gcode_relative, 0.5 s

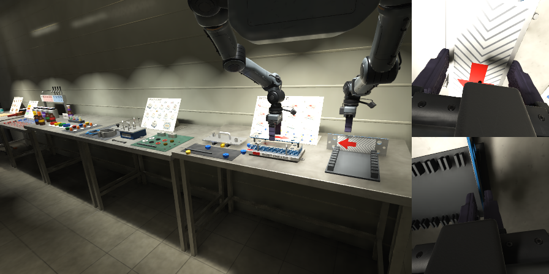R 595 -301 131, 0 0 -100, 96 -29 0, 14. L 519 58 113, 0 1 -100, 96 -28 0, 89. Base. Camera -701 33 505, 90 31 -30, 30 -95 -8

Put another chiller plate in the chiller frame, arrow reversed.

T1 G91 G1 X-1.4 Y0.0 Z-30.8 A-0.5 B-0.2 C0.6 S14.3
T2 G91 G1 X-1.6 Y0.3 Z-28.9 A-0.6 B1.1 C-0.1 S81.0
